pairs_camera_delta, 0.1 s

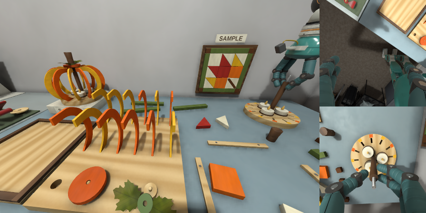R 459 -81 389, 1 88 47, 9 -47 88, 16, tips 0 -17 145, 12 16 146, -12 16 146. L -417 -36 -106, 0 88 48, 90 -21 38, 126, tips 0 75 145, 12 -74 147, -12 -74 147. Base. Head -25 29. Camera 234, 0 -88 -48

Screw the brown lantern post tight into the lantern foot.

R: position x=+1 y=+0 z=+0 rotation rx=+0.0 ry=-18.9 rz=-10.3 grip=+2 thumb thumb_x=+0 thumb_y=+0 thumb_z=+0 index index_x=+0 index_y=+1 index_z=+1 middle middle_x=+0 middle_y=+1 middle_z=+0 | L: position x=+0 y=+0 z=+0 | base forward=+0 left=+0 turn_left=+0.0
